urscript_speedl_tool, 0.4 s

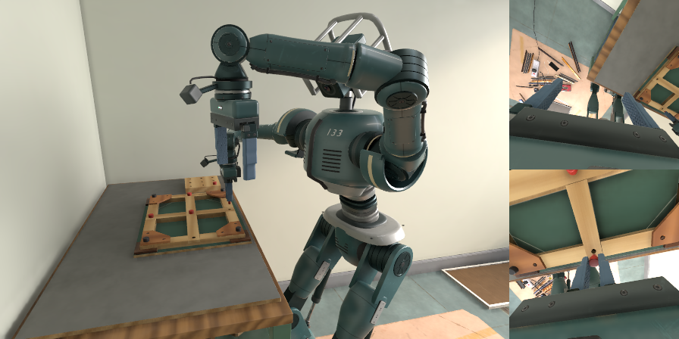R -101 440 1151, 0 100 0, -22 0 98, 16. L -39 163 593, 0 100 0, -47 0 88, 110. Base. Camera 529, 0 28 96, 100 1 0

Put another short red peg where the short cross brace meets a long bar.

speedl(in_tool([0.000, -0.002, 0.024, 0.00, 0.00, 0.00]), a=5) # right
rq_move(254) # right
speedl(in_tool([0.000, 0.000, 0.000, 0.00, 0.00, 0.00]), a=5) # left
rq_move(0) # left
set_base([0.000, 0.000, 0.000])
